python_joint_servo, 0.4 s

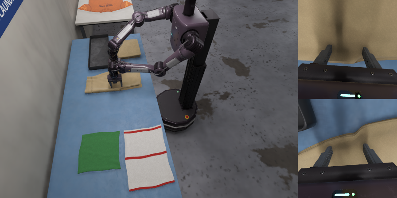R joints 86 3 -123 43 -62 20 50, 613 -99 23, 0 0 -100, -100 6 0, 76. L joints 38 -9 -12 54 10 -93 92, 623 93 23, 0 0 -100, -100 6 0, 75. Torso joints 755. Base. Camera 517 1087 1105, -10 -60 -80, -99 17 0
right.servo_j([1.497, 0.046, -2.153, 0.759, -1.089, 0.351, 0.880])
right.gripper.move(0.076)
left.servo_j([0.662, -0.155, -0.218, 0.951, 0.181, -1.625, 1.602])
left.gripper.move(0.075)
torso.move(0.755)
base.move(0.000, 0.000, 0.000)

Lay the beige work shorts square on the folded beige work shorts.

right.servo_j([1.484, 0.040, -2.157, 0.745, -1.082, 0.351, 0.878])
left.servo_j([0.664, -0.156, -0.216, 0.938, 0.180, -1.614, 1.601])
